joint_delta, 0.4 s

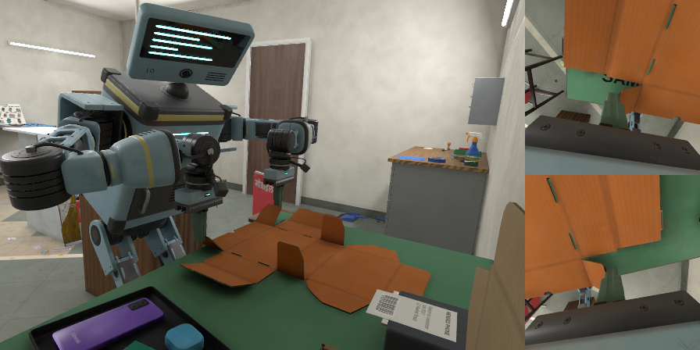R joints 103 47 -77 124 84 -98 74, 412 -187 53, 0 0 -100, 3 -100 0, 0. L joints 118 44 -93 124 -91 88 -98, 405 163 54, 0 0 -100, 2 -100 0, 0. Torso joints 403. Base. Camera 962 -710 358, -57 80 -20, 81 59 4

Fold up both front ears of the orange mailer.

R489469537496535584522500 L484477543495521410515501 B500500500
